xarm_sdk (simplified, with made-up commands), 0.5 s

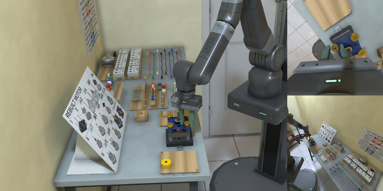R 515 -87 102, 0 0 -100, 30 -96 0, 32. Base. Camera 1355 616 826, -58 -66 -47, -71 70 -9
arm.set_servo_cartesian([514.7, -86.5, 102.4, -179.9, 0.0, 17.2])
arm.set_gripper_position(244)
base.move(0.0, 0.0, 0.0)

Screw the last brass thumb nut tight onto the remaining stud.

arm.set_servo_cartesian([514.6, -86.3, 103.3, -180.2, -0.1, 80.5])
base.move(0.1, 0.0, 0.0)
